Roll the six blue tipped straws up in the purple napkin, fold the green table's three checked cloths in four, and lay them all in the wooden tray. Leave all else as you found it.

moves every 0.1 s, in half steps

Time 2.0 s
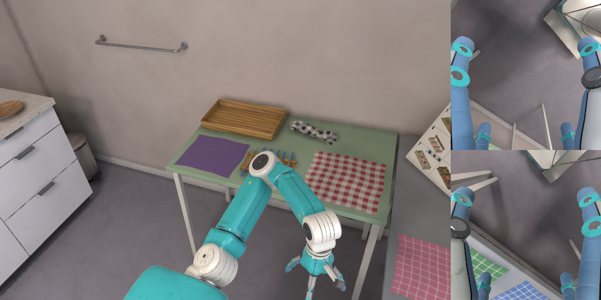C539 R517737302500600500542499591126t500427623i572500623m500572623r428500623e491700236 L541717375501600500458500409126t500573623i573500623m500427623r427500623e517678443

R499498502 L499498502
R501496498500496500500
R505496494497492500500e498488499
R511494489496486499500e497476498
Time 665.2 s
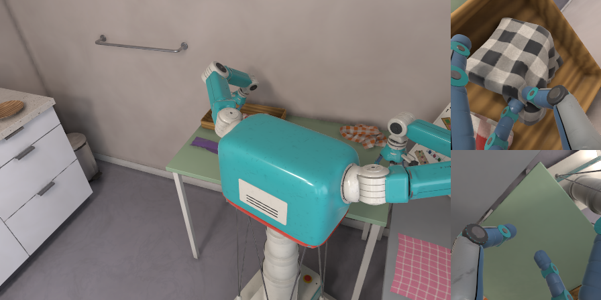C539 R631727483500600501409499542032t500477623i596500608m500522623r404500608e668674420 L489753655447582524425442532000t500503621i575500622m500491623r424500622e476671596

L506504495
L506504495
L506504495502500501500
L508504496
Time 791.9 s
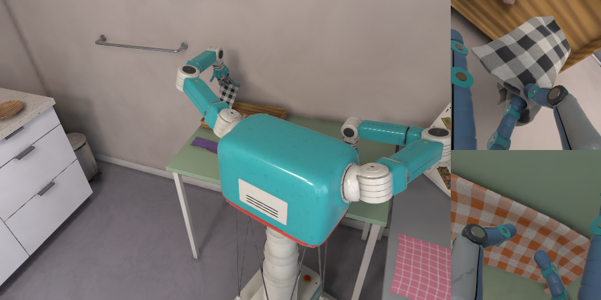C539 R606754520501600503426499567032t500477623i594500610m500522623r404500608e658688469 L483720667515594531456534417000t500506623i583500619m500493624r415500618e447667584

L504500501498478493500
L504500501498478493500
L504502501498478496500
L504502501498478496500e508494503
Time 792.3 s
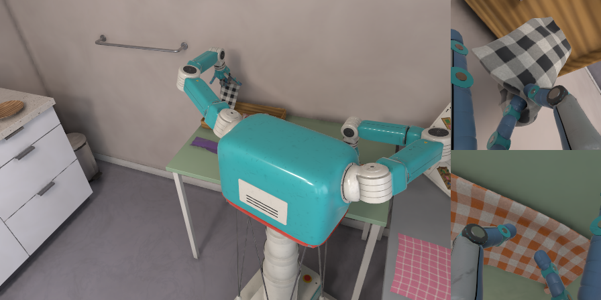C539 R606754520501600503426499567032t500477623i594500610m500522623r404500608e658688469 L485721668513594532472534410000t500506623i583500619m500493624r415500618e448667584

L504502501499478494500
L504500501499480494500
L503502500498482496500
L503500500498486496500
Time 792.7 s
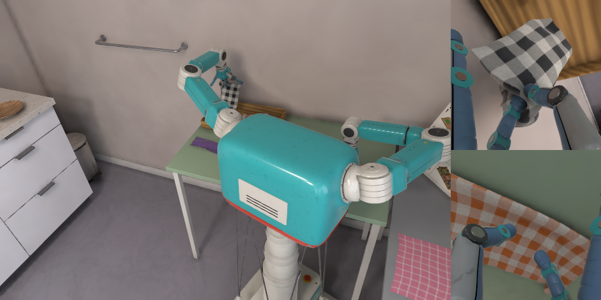C539 R606754520501600503426499567032t500477623i594500610m500522623r404500608e658688469 L486722668512594533487534407000t500506623i583500619m500493624r415500618e449666585

L501498498498492499500
L498498499498496499500
hold
hold
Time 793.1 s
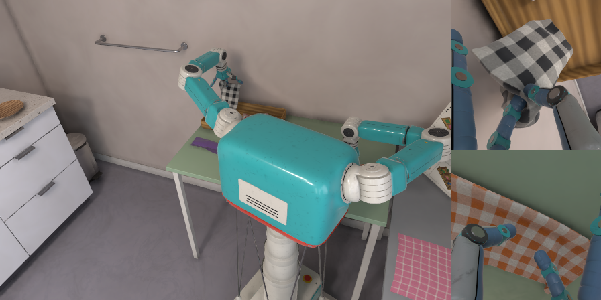C539 R606754520501600503426499567032t500477623i594500610m500522623r404500608e658688469 L486722668512594532490533406000t500506623i583500619m500493624r415500618e449666585

hold
hold
hold
L498496499
hold
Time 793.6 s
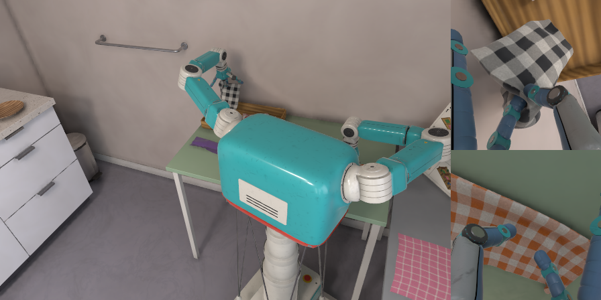C539 R606754520501600503426499567032t500477623i594500610m500522623r404500608e658688469 L486722668512594532490533406000t500506623i583500619m500493624r415500618e449666585

hold
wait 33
L498498499500498500500
L498498499500496500500
L498500499500494497500
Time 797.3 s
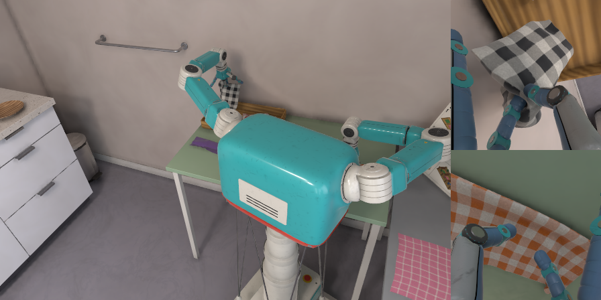C539 R606754520501600503426499567032t500477623i594500610m500522623r404500608e658688469 L486722668511594532491533406000t500506623i583500619m500493624r415500618e449666585

L500502497500492497500
L497502498500490497500
L497502498497490498500
L498502499497490498500
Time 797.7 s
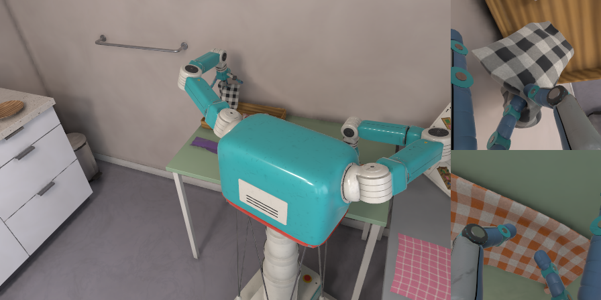C539 R606754520501600503426499567032t500477623i594500610m500522623r404500608e658688469 L485723668511594532498532405000t500506623i583500619m500493624r415500618e449667585

L498502499498490496500
L498502499498490496500
L498500499500490497500
L498502499500490497500
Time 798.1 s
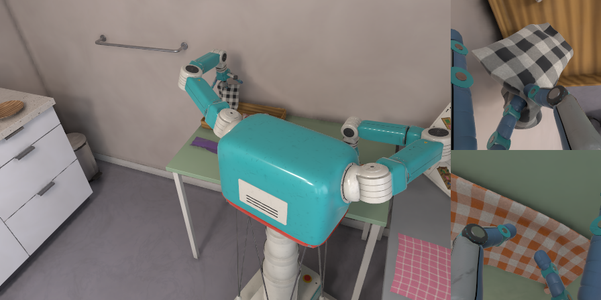C539 R606754520501600503426499567032t500477623i594500610m500522623r404500608e658688469 L485724668511594531507531405000t500506623i583500619m500493624r415500618e450667586

L497502498497490498500
L497502498497490498500
L498502499498490496500
L498502499500490497500
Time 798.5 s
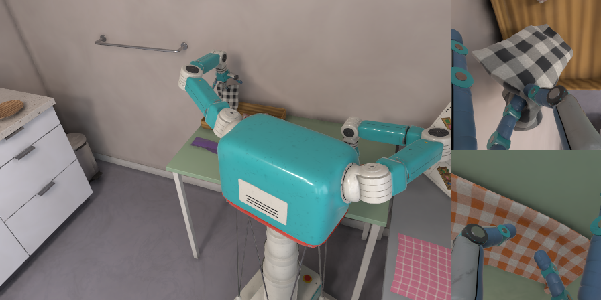C539 R606754520501600503426499567032t500477623i594500610m500522623r404500608e658688469 L485725668510595531514529405000t500506623i583500619m500493624r415500618e450667586

L498502499500490497500
L498502499498490496500
L498502499498490496500
L498502499497490498500
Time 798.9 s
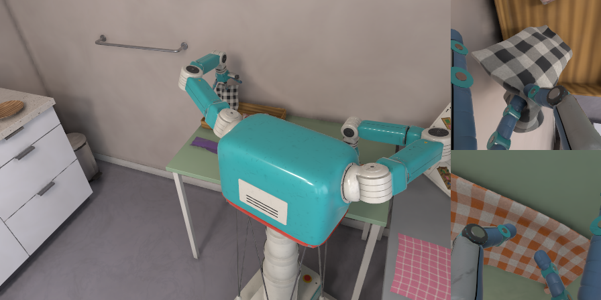C539 R606754520501600503426499567032t500477623i594500610m500522623r404500608e658688469 L485727668511595530523527407000t500506623i583500619m500493624r415500618e450668586

L497502498497490498500
L497504498500490497500
L497504498500492497500
L498508499500492497500
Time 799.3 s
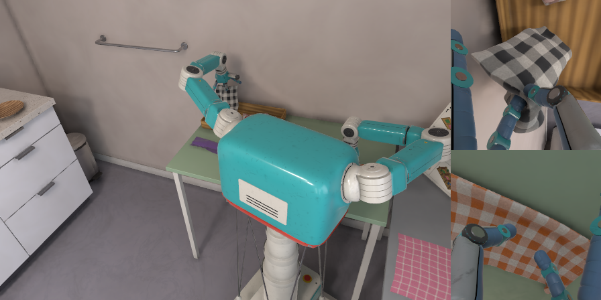C539 R606754520501600503426499567032t500477623i594500610m500522623r404500608e658688469 L484728668510595530529526408000t500506623i583500619m500493624r415500618e450668586

L500512500500492497500
L498518499498494499500
L498524499498496499500
L498526499
